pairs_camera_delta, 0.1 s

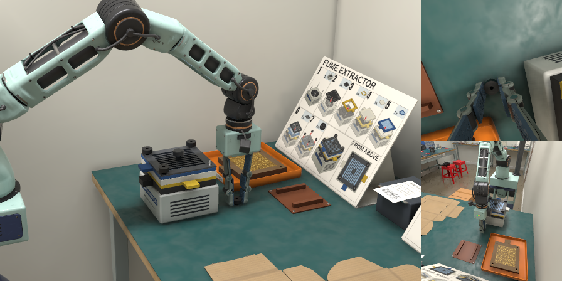R 64 136 1712, -1 92 38, -92 14 -38, 25. Base. Camera 806, 1 -92 -38

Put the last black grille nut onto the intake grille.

position x=+0 y=-16 z=-7 rotation rx=+0.1 ry=-3.2 rz=-1.4 grip=-8 | base forward=+0 left=+0 turn_left=+0.0
